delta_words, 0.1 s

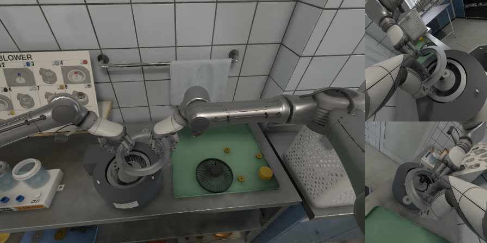R -63 518 394, 0 100 0, -100 0 -6, 26, tips 15 28 134, 26 70 135, 7 71 135, -11 47 60. L -233 518 386, 0 100 1, -100 0 -5, 26, tips 16 -33 135, 25 -75 135, 7 -75 135, -11 -46 60. Base. Camera 662, 0 69 73, 100 0 0

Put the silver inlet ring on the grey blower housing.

R left 32 near 22 tipaway 0 close 15t499515497i499494499m500494497r500500500 L left 33 down 1 near 22 tipaway 0 close 15t500485496i499507498m500506498r500501501 B500500500
